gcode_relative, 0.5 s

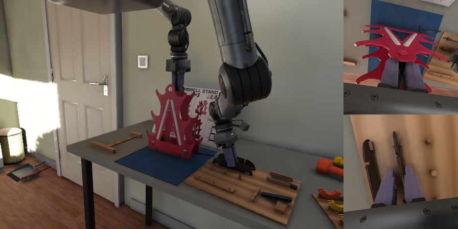R 366 -263 34, -3 -35 -94, -100 7 0, 18. L 400 15 286, 7 0 -100, 1 -100 0, 15. Base. Camera -415 -477 400, 82 52 -24, 54 -84 4

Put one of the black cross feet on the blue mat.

T1 G91 G1 X0.0 Y0.0 Z0.0 A0.0 B0.0 C0.0 S0.3
T2 G91 G1 X-0.3 Y-0.9 Z-0.1 A-0.4 B0.1 C0.1 S58.4
